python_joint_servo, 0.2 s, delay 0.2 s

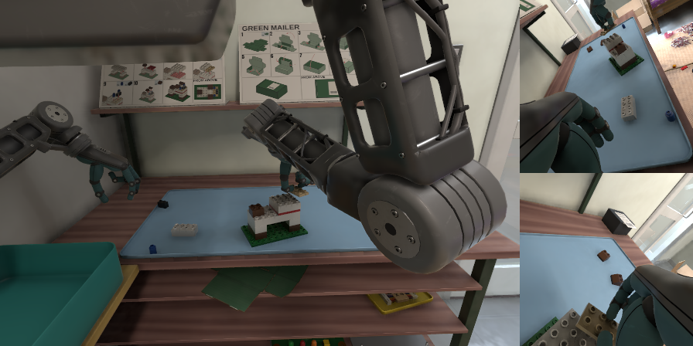R joints -18 19 -15 126 -24 -95 77, 364 -297 121, 1 0 -100, 52 -85 1, 7, tips 17 31 106, 18 62 108, 6 44 68, -10 42 60. L joints -9 8 -1 117 42 -90 -62, 380 165 127, 0 0 -100, -30 95 0, 43, tips 15 -18 124, 24 -76 125, 7 -76 125, -10 -40 66. Torso joints 479. Base. Camera -257 -168 399, 94 -5 -34, -7 -100 -3
right.servo_j([-0.319, 0.338, -0.259, 2.196, -0.416, -1.656, 1.337])
right.gripper.move(0.007)
right.move_thumb(0.017, 0.031, 0.106)
right.move_index(0.018, 0.062, 0.108)
right.move_middle(0.006, 0.044, 0.068)
right.move_ring(-0.010, 0.042, 0.060)
left.servo_j([-0.164, 0.148, -0.025, 2.033, 0.734, -1.577, -1.081])
left.gripper.move(0.043)
left.move_thumb(0.015, -0.018, 0.124)
left.move_index(0.024, -0.076, 0.125)
left.move_middle(0.007, -0.076, 0.125)
left.move_ring(-0.010, -0.040, 0.066)
torso.move(0.479)
base.move(0.000, 0.000, 0.000)

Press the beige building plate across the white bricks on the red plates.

right.servo_j([-0.218, 0.202, -0.283, 2.090, -0.533, -1.798, 1.465])
right.gripper.move(0.004)
right.move_thumb(0.018, 0.033, 0.105)
right.move_index(0.019, 0.059, 0.106)
right.move_ring(-0.010, 0.041, 0.060)
left.servo_j([-0.165, 0.148, -0.025, 2.034, 0.735, -1.577, -1.081])
left.move_index(0.023, -0.076, 0.125)
